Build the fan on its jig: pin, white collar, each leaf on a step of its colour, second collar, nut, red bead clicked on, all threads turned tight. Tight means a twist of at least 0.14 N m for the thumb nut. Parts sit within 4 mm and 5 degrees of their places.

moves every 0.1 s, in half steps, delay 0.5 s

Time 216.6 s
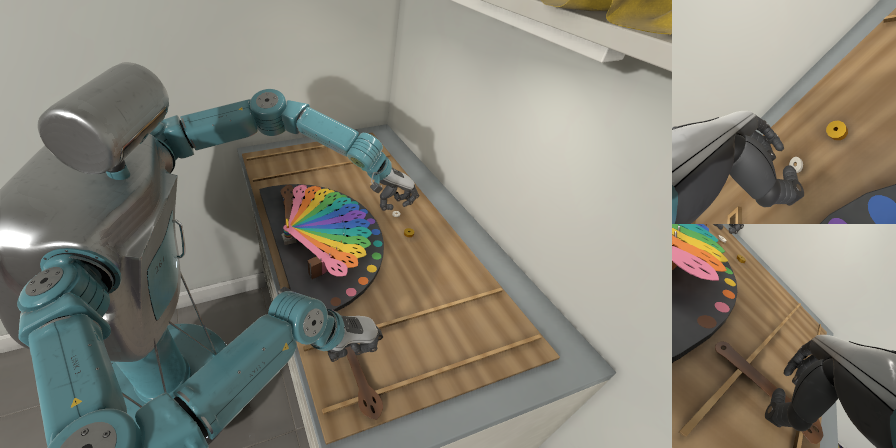C542 R509671343500600500595500532013t517527607i517567607m506544574e436619281 L544671455500600500405500469017t518475606i517431608m506457574e457613484

R500508500
R500516500
R500524500
R500526500
R500522500
R500516500
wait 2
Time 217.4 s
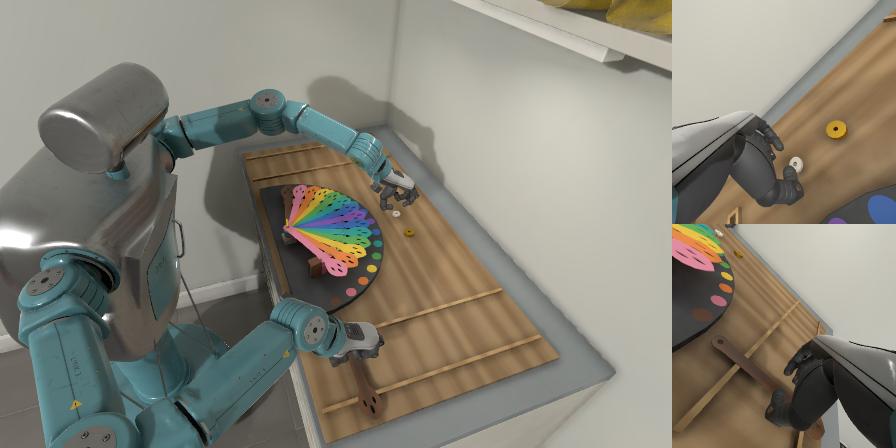C542 R510673342500600500595500532013t517527607i517567607m506544574e436620281 L544671455500600500405500469017t518475606i517431608m506457574e457613484

hold
Rt500505500i500495501
hold
hold
Rt500502500i501494500
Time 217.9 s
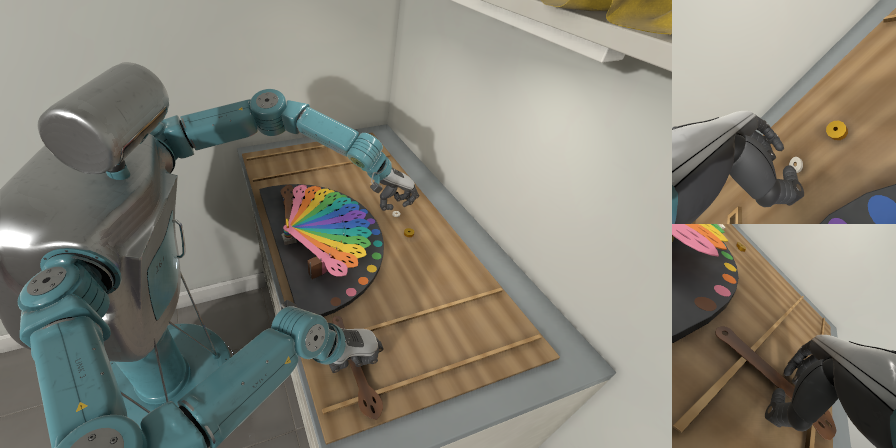C542 R510677342500600500595500532013t517527607i517567607m506544574e437621281 L544671455500600500405500469017t518475606i517431608m506457574e457613484

Ri501494499
Rt500498500i500499499
Rt500499499i500499499m500500499
Ri500500499m500500498
Rt500502499i500497499m500500497
hold
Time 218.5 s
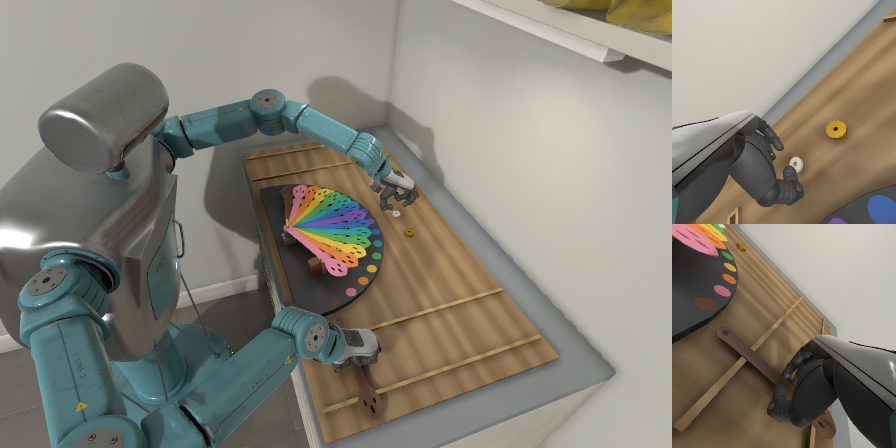C542 R510677342500600500595500532006t517532607i518562609m506544574e437621281 L544671455500600500405500469017t518475606i517431608m506457574e457613484

Rm500500498
hold
hold
R500492500
R500478500
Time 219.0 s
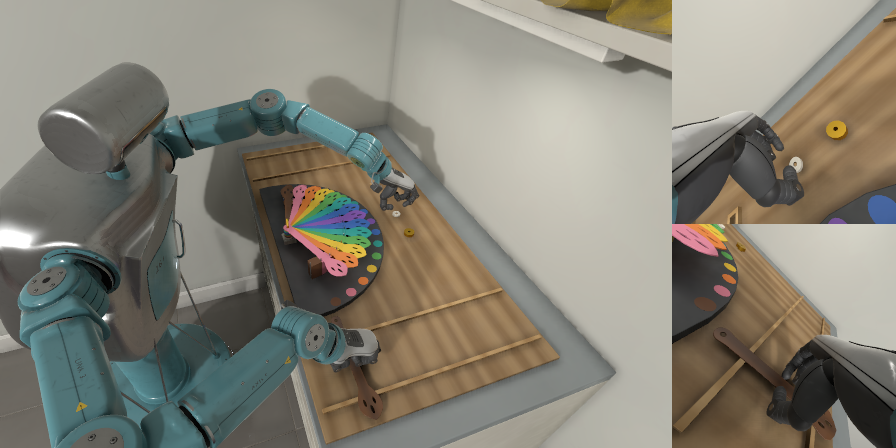C542 R510677342500600500595500532007t517530607i518560608m506544572e437621281 L544671455500600500405500469017t518475606i517431608m506457574e457613484

R499456504500498500500
R495440513
R487434533500496500500e507466509
R479432554500494500500e515464517
R472438571498494499500
R466450581500492500500
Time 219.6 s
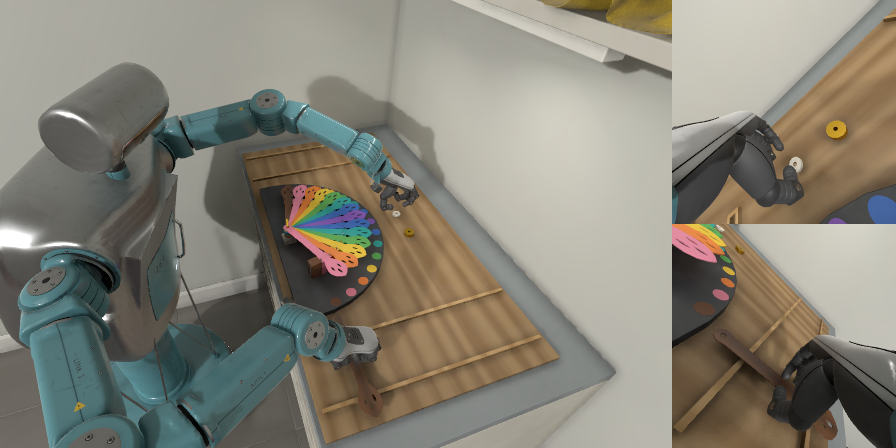C542 R510674342500600500595500532006t517531607i518561608m506544570e436621281 L544671455500600500405500469017t518475606i517431608m506457574e457613484

R463464587500490500500
R465474589500490500500
R463486593500492500500e537472547
R460494594502490501500e538472556
R460498594500490500500
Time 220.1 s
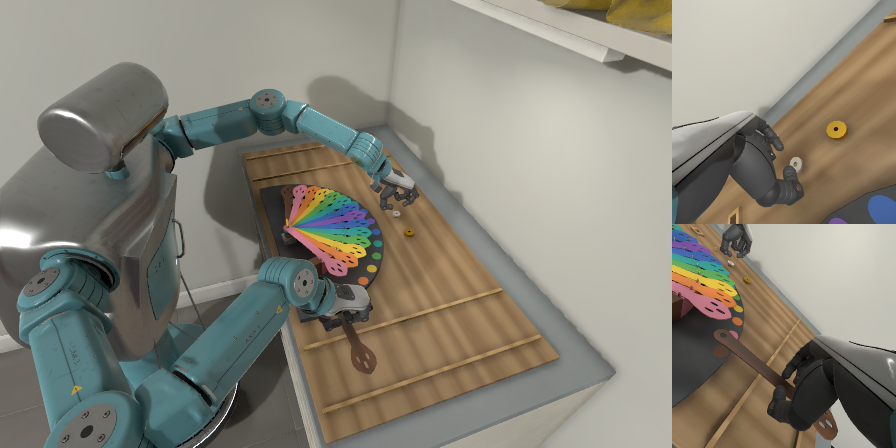C542 R504657355501600500593500536006t517531607i518561608m506544570e439613284 L544670455500600500405500469017t518475606i517431608m506457574e457613484

R461502592500490500500
R463502588502490501500
R465502583502492501500
R470500570500494500500e524486559
R476502555500494500500e516486552
